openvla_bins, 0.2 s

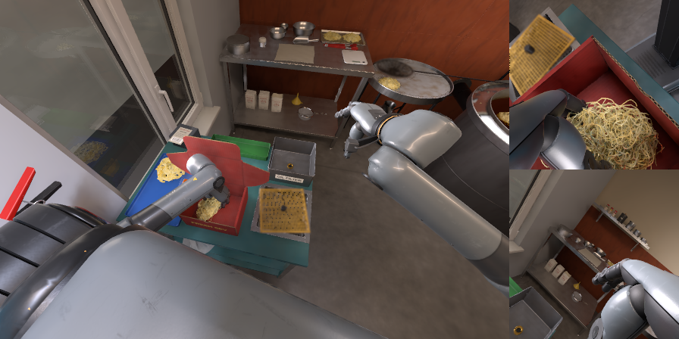R 248 -99 514, 0 27 96, 1 -96 27, 96, tips 17 -13 122, 29 106 123, 6 107 125, -18 107 121. L -175 131 779, -46 42 78, -86 -42 -28, 45, tips 17 -17 123, 26 -78 125, 6 -78 125, -15 -78 121. Base. Head 22 55. Camera 797, 0 -57 -82

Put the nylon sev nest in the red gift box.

128 128 128 128 128 128 255 128 128 128 128 128 128 128 128 128 128 128 128 133 134 135 128 128 128 150 128 131 128 128 124 128 128 124 128 127 124 128 128 128 128 128 128
